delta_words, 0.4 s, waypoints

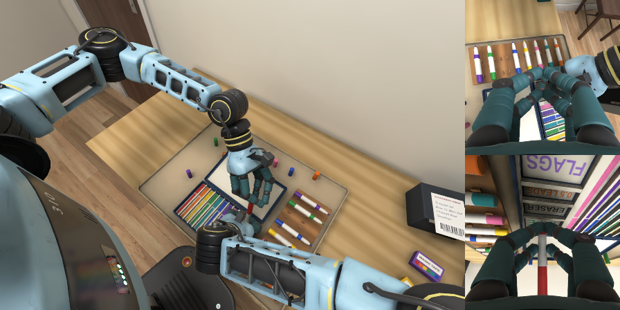R 13 601 176, 26 86 44, -86 0 51, 0, tips 19 -5 131, 19 8 130, -19 12 131, -19 -13 131. L 42 485 202, 28 77 -58, -78 -17 -60, 0, tips 19 7 131, 19 -7 131, -19 -6 131, -19 7 131. Base. Camera 1431, -3 83 56, 100 3 0

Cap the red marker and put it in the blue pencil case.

R left 8 up 18 away 2 tipnear 2 tipleft 2t500502499i500496499m500494498r500507498 L left 10 up 20 away 32 tipaway 1 ccw 3 tipright 1 open 33t500518500i500482500m500482500r500518500 B500500500
